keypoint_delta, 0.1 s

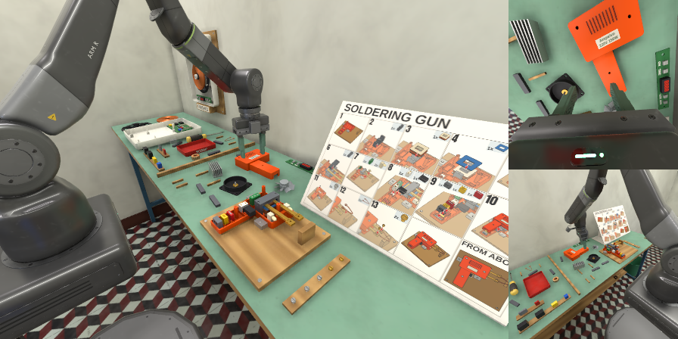R -22 313 720, 1 100 -3, 93 1 37, 60. Base. Camera 402, -3 47 88, 100 5 0

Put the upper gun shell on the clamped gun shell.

R510513535508500488490500522 B500500500
